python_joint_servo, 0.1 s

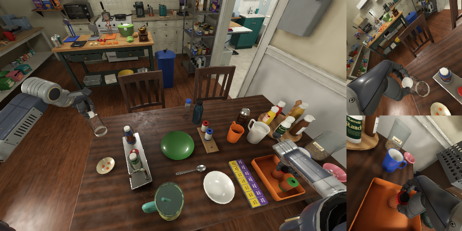R joints 86 60 -103 72 25 -76 105, 365 -595 87, 0 0 -100, -15 -99 0, 34, tips 15 21 124, 24 71 126, 6 70 125, -10 43 56, -22 42 51. L joints 60 76 -72 83 58 -72 25, 591 359 335, 0 0 -100, -99 -11 0, 22, tips 13 -28 124, 27 -65 126, 5 -65 125, -10 -43 56, -22 -42 51. Torso joints 664. Base. Camera 114 -6 777, 70 -5 -71, -7 -100 0
right.servo_j([1.497, 1.045, -1.800, 1.265, 0.441, -1.333, 1.829])
right.gripper.move(0.034)
right.move_thumb(0.015, 0.021, 0.124)
right.move_index(0.024, 0.071, 0.126)
right.move_middle(0.006, 0.070, 0.125)
right.move_ring(-0.010, 0.043, 0.056)
right.move_little(-0.022, 0.042, 0.051)
left.servo_j([1.050, 1.329, -1.253, 1.452, 1.013, -1.259, 0.440])
left.gripper.move(0.022)
left.move_thumb(0.013, -0.028, 0.124)
left.move_index(0.027, -0.065, 0.126)
left.move_middle(0.005, -0.065, 0.125)
left.move_ring(-0.010, -0.043, 0.056)
left.move_little(-0.022, -0.042, 0.051)
torso.move(0.664)
base.move(0.000, 0.000, 0.000)

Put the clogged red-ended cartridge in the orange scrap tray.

right.servo_j([1.499, 1.046, -1.803, 1.265, 0.440, -1.327, 1.823])
right.gripper.move(0.035)
right.move_thumb(0.015, 0.020, 0.124)
right.move_index(0.024, 0.073, 0.126)
right.move_middle(0.006, 0.072, 0.125)
right.move_ring(-0.010, 0.044, 0.056)
right.move_little(-0.021, 0.041, 0.051)
left.servo_j([1.050, 1.330, -1.253, 1.452, 1.014, -1.260, 0.441])
left.gripper.move(0.007)
left.move_thumb(0.020, -0.069, 0.104)
left.move_index(0.021, -0.042, 0.116)
left.move_middle(0.005, -0.045, 0.115)
left.move_ring(-0.010, -0.044, 0.055)
left.move_little(-0.021, -0.042, 0.051)
